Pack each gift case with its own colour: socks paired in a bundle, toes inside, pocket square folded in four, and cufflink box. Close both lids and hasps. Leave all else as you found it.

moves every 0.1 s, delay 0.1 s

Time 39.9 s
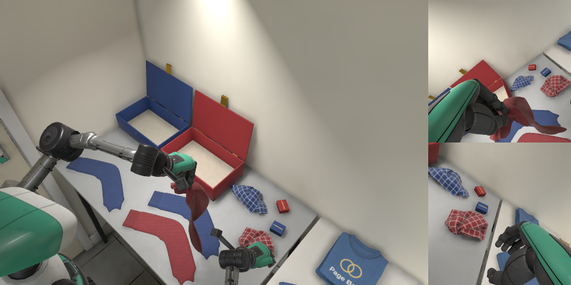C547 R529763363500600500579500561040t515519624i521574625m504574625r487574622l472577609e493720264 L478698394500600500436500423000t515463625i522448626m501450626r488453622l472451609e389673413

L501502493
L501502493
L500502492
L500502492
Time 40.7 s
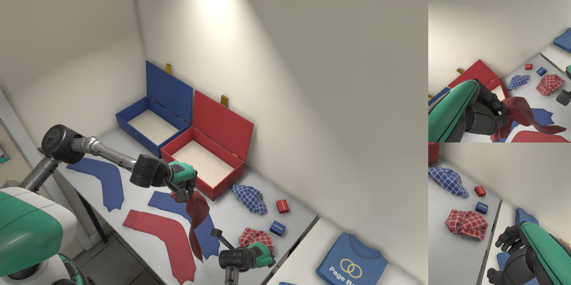C547 R529763363500600500579500561040t515519624i521574625m504574625r487574622l472577609e493720264 L478700387500600500436500423000t515463625i522448626m501450626r488453622l472451609e391673411

L500505492
L500505492
L499505492
L499506493
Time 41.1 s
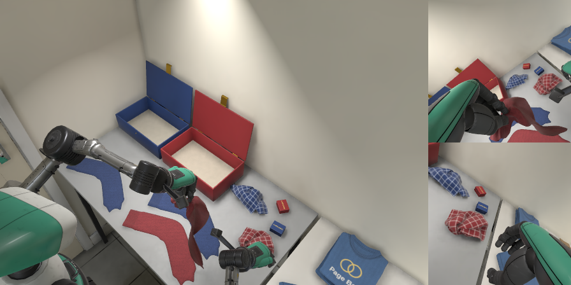C547 R529763363500600500579500561040t515519624i521574625m504574625r487574622l472577609e493720264 L478702384500600500436500423000t515463625i522448626m501450626r488453622l472451609e392674410

L498506494
L497507495
L496507495
L496508495
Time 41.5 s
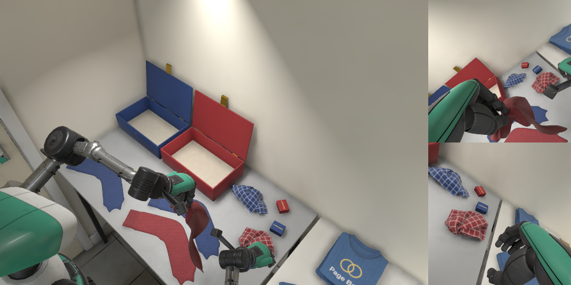C547 R529763363500600500579500561040t515519624i521574625m504574625r487574622l472577609e493720264 L477705382500600500436500423000t515463625i522448626m501450626r488453622l472451609e392675410

L496509496
L496511496
L496511496500499501500
L496512495
